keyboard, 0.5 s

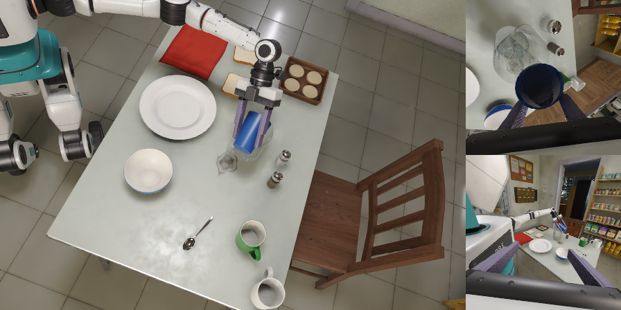R -564 696 496, 89 30 34, 33 8 -94, 128. L 199 941 522, -9 75 -66, 75 -39 -54, 68. Camera 1134, 15 89 44, 99 -16 0

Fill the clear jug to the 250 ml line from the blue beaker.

L> d1 r5 w1 k5 j3 x3
